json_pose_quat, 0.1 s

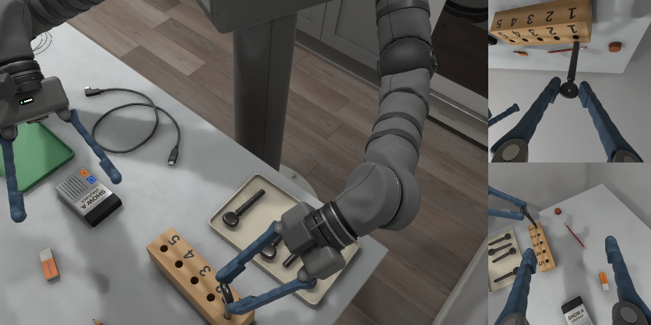R 343 -507 246, 75 1 -66, 3 -100 2, 124. L 548 -341 158, -6 -84 -54, 100 -7 0, 33. Camera 760 -433 795, -52 26 -81, 44 90 1
{"right": {"position": [0.343, -0.507, 0.246], "rotation": [0.004, 0.911, 0.020, 0.412], "gripper": 0.124}, "left": {"position": [0.548, -0.341, 0.158], "rotation": [0.327, 0.643, 0.596, -0.353], "gripper": 0.033}}

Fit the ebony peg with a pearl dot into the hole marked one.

{"left": {"position": [0.547, -0.340, 0.153], "rotation": [0.325, 0.637, 0.598, -0.362], "gripper": 0.026}}
